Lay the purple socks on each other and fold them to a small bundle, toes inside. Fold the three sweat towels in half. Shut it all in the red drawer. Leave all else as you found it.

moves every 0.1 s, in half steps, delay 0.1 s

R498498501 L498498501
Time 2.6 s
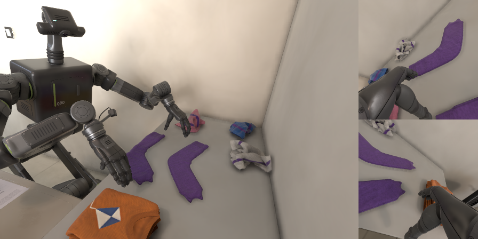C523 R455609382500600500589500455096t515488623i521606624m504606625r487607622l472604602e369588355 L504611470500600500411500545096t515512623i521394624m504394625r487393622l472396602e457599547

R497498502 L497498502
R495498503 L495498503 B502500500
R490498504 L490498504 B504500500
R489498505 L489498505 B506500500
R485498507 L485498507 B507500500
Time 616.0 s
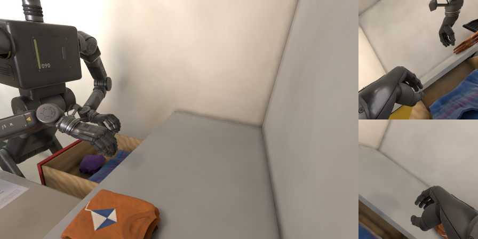C523 R444601401544590504589457486028t515525624i521568625m504568625r488569621l472571609e332584367 L425620471570562464445579528006t515463625i521443625m504442625r487442622l473440609e379584570

hold
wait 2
L502500499 E498501
E485503
E459508
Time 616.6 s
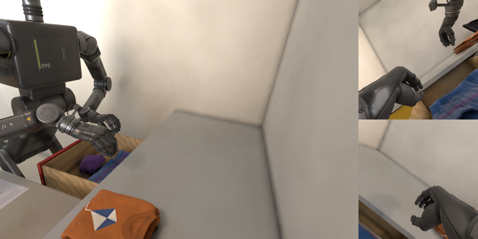C523 R444601401544590504589457486028t515525624i521568625m504568625r488569621l472571609e332584367 L425620471570562464445579528006t515463625i521443625m504442625r487442622l473440609e379584570

E426515
E395521
E370526
E355529
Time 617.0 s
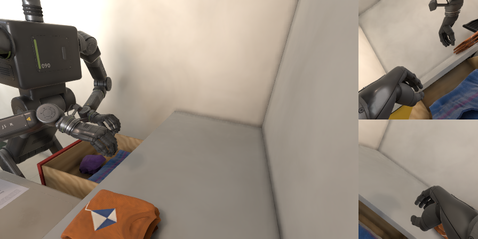C523 R444601401544590504589457486028t515525624i521568625m504568625r488569621l472571609e332584367 L425620471570562464445579528006t515463625i521443625m504442625r487442622l473440609e379584570

E350530
E358529
E375525
E403519
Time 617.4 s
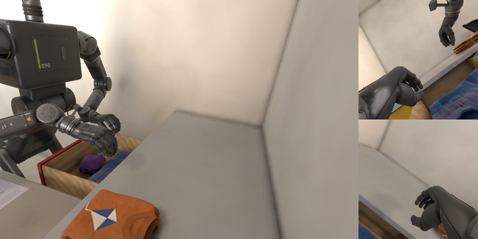C523 R444601401544590504589457486028t515525624i521568625m504568625r488569621l472571609e332584367 L425620471570562464445579528006t515463625i521443625m504442625r487442622l473440609e379584570

E439512
hold
hold
hold
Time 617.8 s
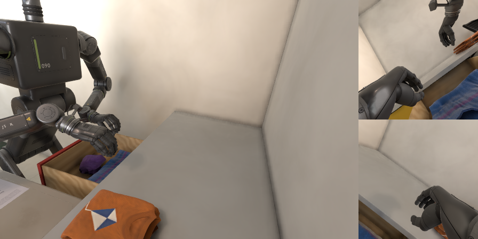C523 R444601401544590504589457486028t515525624i521568625m504568625r488569621l472571609e332584367 L425620471570562464445579528006t515463625i521443625m504442625r487442622l473440609e379584570

hold
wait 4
R506500498 B499500500
R508500497 B497500500
R509500497 B496500500
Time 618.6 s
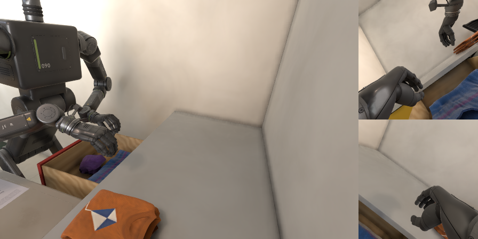C523 R444601401544590504589457486028t515525624i521568625m504568625r488569621l472571609e332584367 L425620471570562464445579528006t515463625i521443625m504442625r487442622l473440609e378584570

R509498497 B495499500
R516498497 B494499500
R519500493 B492499500
R519500493 B491500500
